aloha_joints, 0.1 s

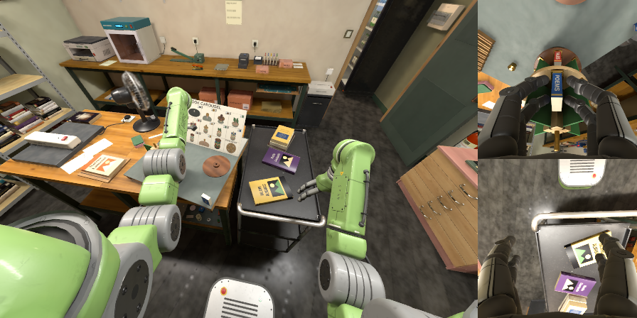R joints 7 -25 96 46 109 160 12, 469 -247 215, 0 0 -100, 0 100 0, 126, tips 18 -74 147, 18 74 147, -18 74 147, -18 -74 147. L joints 15 46 39 20 104 142 136, 612 423 242, -19 29 -94, -84 -55 0, 27, tips 19 22 147, 18 -21 147, -18 -20 146, -18 20 147. Torso joints 847. Base. Head 10 48. Camera 112 14 792, 66 12 -75, 17 -98 0
[0.258, 0.802, 0.677, 0.351, 1.808, 2.484, 2.380, 0.21, 0.019, 0.022, 0.147, 0.018, -0.021, 0.147, -0.018, -0.020, 0.146, -0.018, 0.020, 0.147, 0.129, -0.431, 1.678, 0.796, 1.910, 2.793, 0.210, 1.00, 0.018, -0.074, 0.147, 0.018, 0.074, 0.147, -0.018, 0.074, 0.147, -0.018, -0.074, 0.147, 0.847, 0.000, 0.000, 0.000, 0.174, 0.839]

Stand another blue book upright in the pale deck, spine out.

[0.257, 0.805, 0.689, 0.341, 1.799, 2.496, 2.371, 0.20, 0.019, 0.021, 0.147, 0.018, -0.021, 0.147, -0.018, -0.020, 0.146, -0.018, 0.020, 0.147, 0.129, -0.431, 1.678, 0.797, 1.910, 2.793, 0.211, 1.00, 0.018, -0.074, 0.147, 0.018, 0.074, 0.147, -0.018, 0.074, 0.147, -0.018, -0.074, 0.147, 0.847, 0.000, 0.000, 0.000, 0.174, 0.839]
